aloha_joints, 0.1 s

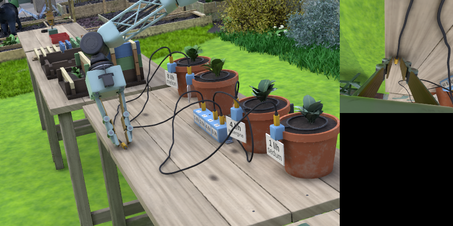R joints 10 85 30 35 76 66, 1105 3 31, -1 57 -82, -100 -2 0, 30. Torso joints 247. Base. Camera 1407 1618 686, -27 -90 -34, -94 32 -12
[0.175, 1.486, 0.521, 0.618, 1.326, 1.159, 0.17, 0.247, 0.000, 0.000, 0.000]

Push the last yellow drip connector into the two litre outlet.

[0.174, 1.496, 0.502, 0.617, 1.334, 1.164, 0.17, 0.247, 0.000, 0.000, 0.000]
